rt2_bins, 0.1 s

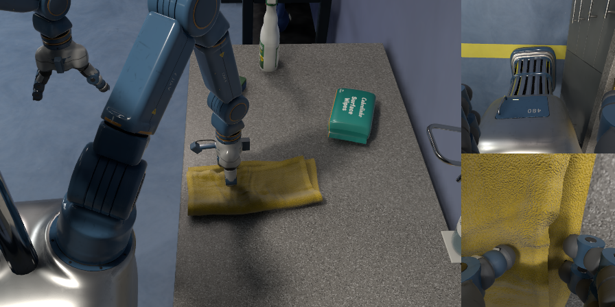R 298 -410 32, 4 0 -100, 100 0 4, 42, tips 0 -33 116, 16 32 117, -15 32 118. L 373 -64 260, 0 0 -100, 0 -100 0, 115, tips 0 72 116, 15 -71 117, -15 -71 117. Camera -643 -330 1036, 70 -6 -71, -10 -100 -1

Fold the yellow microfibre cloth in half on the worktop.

0 128 128 128 128 128 128 161 128 128 128 128 128 128 128 128 128 128 128 128 128 128 128 0 128 128 128 128 128 128 128 128 128
